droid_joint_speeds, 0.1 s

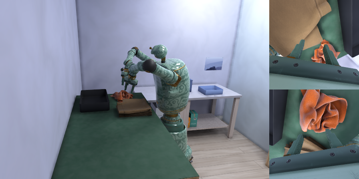R joints 145 40 -123 125 -93 71 -77, 453 -144 154, 15 14 -98, -73 -65 -21, 65. L joints 136 31 -112 123 -99 72 -60, 450 68 154, 18 -18 -97, 77 -58 26, 55. Torso joints 213. Base. Camera 689 1661 677, -17 -94 -30, -98 18 1

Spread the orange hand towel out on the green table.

[0.06, -0.01, -0.09, -0.15, 0.23, 0.11, -0.97, 0.41, -0.05, -0.10, 0.04, -0.23, 0.26, 0.08, -0.82, 0.50, 0.003, 0.000, 0.000, 0.00]
